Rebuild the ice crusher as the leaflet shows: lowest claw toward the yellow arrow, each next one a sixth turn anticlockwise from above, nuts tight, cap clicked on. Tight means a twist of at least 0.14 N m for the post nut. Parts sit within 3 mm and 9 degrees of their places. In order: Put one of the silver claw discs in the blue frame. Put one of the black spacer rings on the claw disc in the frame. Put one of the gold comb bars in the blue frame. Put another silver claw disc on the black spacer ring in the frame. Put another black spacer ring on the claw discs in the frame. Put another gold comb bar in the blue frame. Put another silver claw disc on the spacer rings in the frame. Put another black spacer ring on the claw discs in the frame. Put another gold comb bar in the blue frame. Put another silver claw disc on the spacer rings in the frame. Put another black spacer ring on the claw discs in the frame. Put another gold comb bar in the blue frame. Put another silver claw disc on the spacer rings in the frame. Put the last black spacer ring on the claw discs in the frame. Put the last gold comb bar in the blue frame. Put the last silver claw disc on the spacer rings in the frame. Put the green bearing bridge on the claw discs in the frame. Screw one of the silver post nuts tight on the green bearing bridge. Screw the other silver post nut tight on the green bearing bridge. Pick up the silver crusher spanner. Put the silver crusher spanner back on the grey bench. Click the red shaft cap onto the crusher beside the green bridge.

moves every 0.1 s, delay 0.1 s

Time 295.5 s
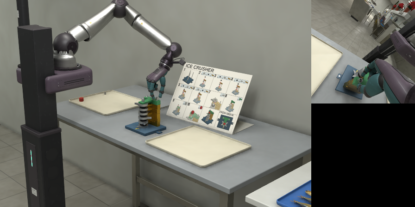C517 R503657803500600500432500427013t515527625i515567625m506543571r490541562l478540557e451556857

R499499500500433500500m500500502
R499499499499433500500r500500502
R500500499499433499500m500500502r500500502l501500501
R500500499499433499500m500501502
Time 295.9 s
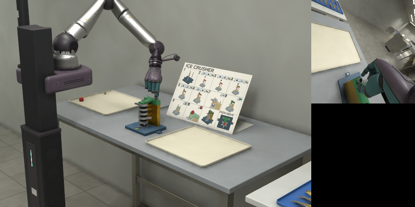C517 R503657803499600500517500402013t515527625i515567625m507543573r490541564l478540559e438546860

R500500500500433500500
R499500500500432500500l500499501
R499499499500432500500
R500499499501433499500r500500501e525474437
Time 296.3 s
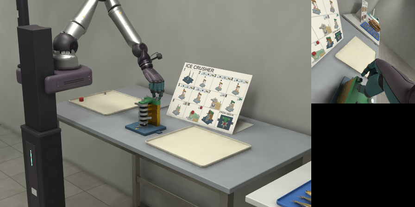C517 R503658803499600499578500438013t515527625i515567625m507544574r490541565l479539560e439534847

R500499500501433499500
R500500501502433499500e530489435
R499499500501433500500
R499499499501433500500e530507455
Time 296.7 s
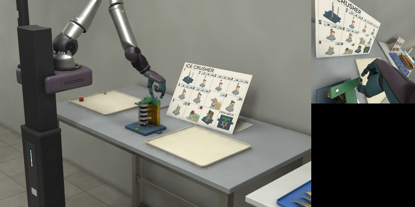C517 R504657803500600499599500515013t515527625i515567625m507544574r490541566l478539560e448530826

R498499498501433501500
R497500499501433501500
R497500498501433501500
R498500498501433501500
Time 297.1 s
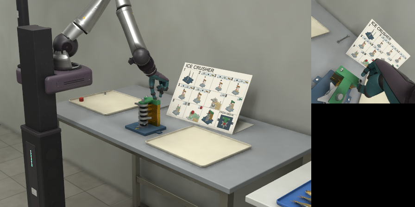C517 R504657804501600499548500588013t515527625i515567625m507544574r490541566l478539560e458535816

R498500498501433501500
R498500498500433501500
R498500498500433501500
R499499499500433501500
